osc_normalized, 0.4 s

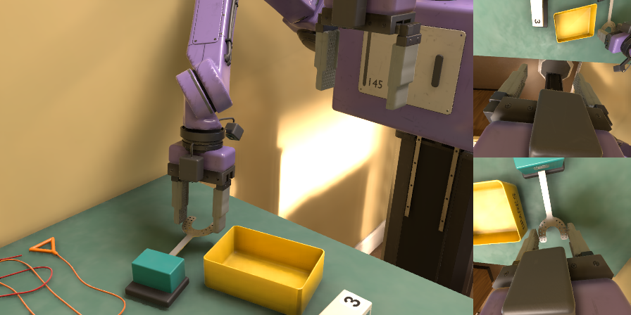R 554 -86 47, 14 7 -99, 44 -90 0, 59. L 459 126 294, 0 0 -100, 0 -100 0, 94. Camera 955 462 463, -60 -68 -41, -75 66 0

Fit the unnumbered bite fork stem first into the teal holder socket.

[0.029, 0.012, -0.002, 0.000, 0.000, 0.000, -0.14, 0.000, 0.000, 0.000, 0.000, 0.000, 0.000, -1.00]
